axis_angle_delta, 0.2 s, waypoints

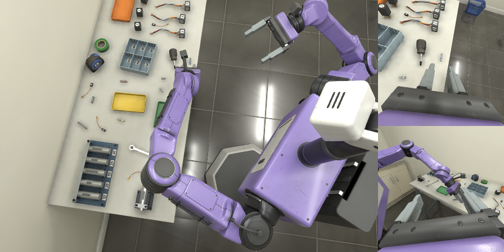R 346 -243 291, 44 86 -27, 90 -42 13, 94. L 549 -145 77, 36 -59 -72, -86 -51 0, 32. Camera 254 274 1049, 15 -21 -97, -82 -57 0

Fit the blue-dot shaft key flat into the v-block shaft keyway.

left position: 1.7 -2.5 -1.0; rotation: -0.79 -0.48 0.39 0.6; gripper: 2.8
